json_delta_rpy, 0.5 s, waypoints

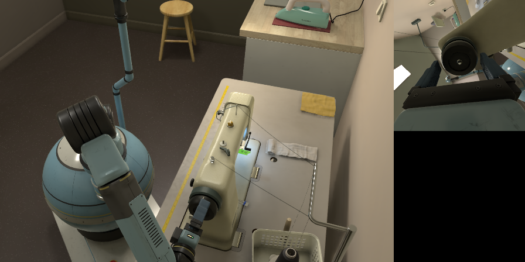R 718 114 215, -62 78 -1, -18 -16 -97, 94. Camera 1262 -228 1122, -63 39 -67, 52 85 0

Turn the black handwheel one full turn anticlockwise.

{"arm": {"position": {"x": -12.9, "y": 17.3, "z": 0.0}, "rotation": {"roll": 0.4, "pitch": 0.1, "yaw": 2.5}}}
